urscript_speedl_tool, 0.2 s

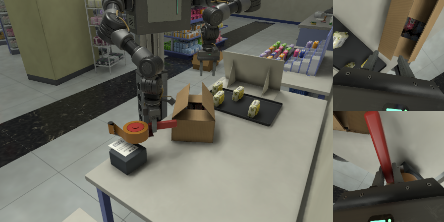R -56 587 877, 2 100 -1, 22 -2 -98, 22. L 219 440 1177, 1 99 -15, -100 1 3, 55. Base. Camera 1494, 0 49 87, 100 0 0

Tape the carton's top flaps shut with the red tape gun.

speedl(in_tool([0.007, 0.003, 0.001, 0.01, -0.01, 0.00]), a=5) # right
rq_move(255) # right
speedl(in_tool([-0.002, -0.002, 0.001, -0.01, -0.01, 0.00]), a=5) # left
rq_move(128) # left
set_base([-0.003, 0.000, 0.05])
